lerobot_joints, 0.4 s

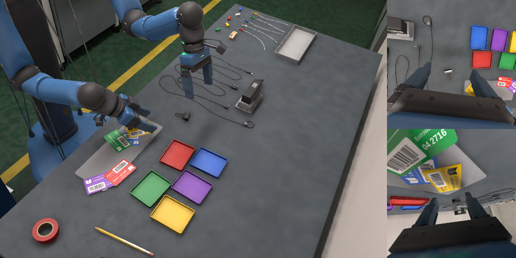R joints -3 10 104 36 -83 -48, 574 -62 38, 41 61 -68, -83 55 0, 65. L joints -13 40 87 2 -108 -166, 673 70 149, 31 -10 -95, -2 -99 10, 94. Torso joints 637. Camera 1082 -627 851, -34 57 -74, 81 58 7
{"right_j1.pos": -2.6, "right_j2.pos": 9.6, "right_j3.pos": 103.7, "right_j4.pos": 36.3, "right_j5.pos": -82.7, "right_j6.pos": -48.4, "right_grip.pos": 69, "left_j1.pos": -13.1, "left_j2.pos": 40.2, "left_j3.pos": 87.0, "left_j4.pos": 1.9, "left_j5.pos": -108.2, "left_j6.pos": -166.1, "left_grip.pos": 100, "t1.pos": 637.1}

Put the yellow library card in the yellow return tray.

{"right_j1.pos": -2.9, "right_j2.pos": 9.2, "right_j3.pos": 102.1, "right_j4.pos": 36.4, "right_j5.pos": -80.9, "right_j6.pos": -49.4, "right_grip.pos": 64, "left_j1.pos": -13.1, "left_j2.pos": 40.2, "left_j3.pos": 86.9, "left_j4.pos": 1.9, "left_j5.pos": -108.1, "left_j6.pos": -166.1, "left_grip.pos": 100, "t1.pos": 637.1}
